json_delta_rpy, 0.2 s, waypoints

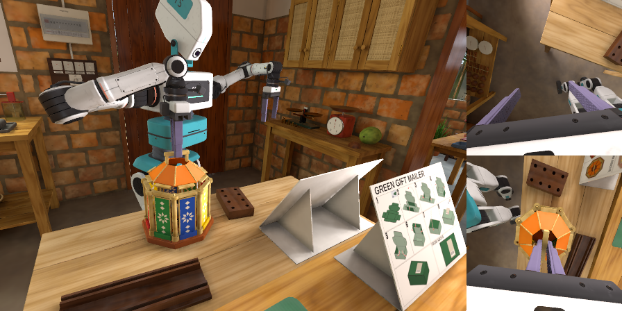R 335 -306 278, 0 -1 -100, 89 -46 0, 13. L 350 375 300, 0 0 -100, 0 -100 0, 128. Base. Camera 849 -808 538, -48 80 -35, 84 53 6

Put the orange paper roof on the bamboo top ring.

{"right": {"position": {"x": -0.3, "y": -0.1, "z": -5.3}, "rotation": {"roll": 0.7, "pitch": -0.2, "yaw": -0.2}, "grip": 0.00}, "left": {"position": {"x": 0.9, "y": -0.2, "z": -0.2}}, "base": {"forward": -0.5, "left": 0.0, "turn_left": 0.0}}
